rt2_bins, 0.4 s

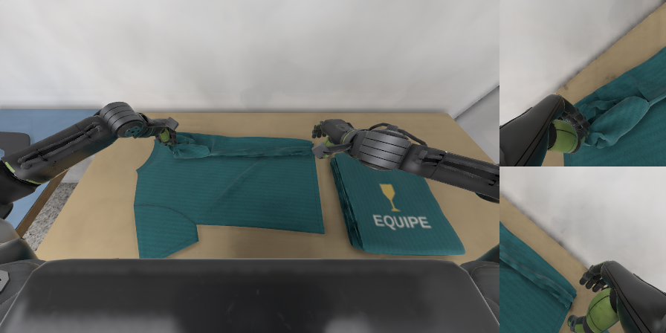R 432 -218 140, 25 1 -97, 97 8 25, 55, tips 15 12 124, 21 82 125, 4 82 125, -12 83 122, -28 85 109. L 489 285 77, -4 1 -100, -100 0 4, 0, tips 16 -48 121, 20 -58 126, 5 -52 124, -12 -49 122, -28 -51 110. Base. Head 0 57. Camera 91 0 547, 54 0 -84, 0 -100 0

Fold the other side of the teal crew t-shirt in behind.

0 128 128 128 128 128 128 107 128 128 128 128 128 128 128 128 128 128 128 128 128 128 128 109 127 137 128 115 126 255 128 128 128 128 128 128 128 128 128 128 128 128 128 128 128 128 128 128 128 128
